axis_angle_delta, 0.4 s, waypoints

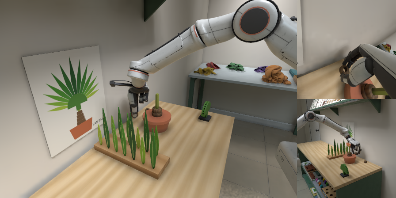R 781 -291 879, 2 0 -100, 36 -93 1, 34, tips 21 37 176, 34 93 179, 9 93 178, -14 61 80, -31 60 72. Base. Camera 490 480 1315, 24 -88 -40, -96 -26 -1

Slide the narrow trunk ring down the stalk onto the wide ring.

position: -3.5 -0.2 8.8; rotation: -0.01 -0.07 -1.00 7.4; gripper: 1.9; thumb: 0.1 1.1 -0.2; index: 0.0 -0.7 -0.2; middle: 0.0 -0.5 -0.1; ring: 0.0 0.0 0.0; little: 0.1 0.0 0.0
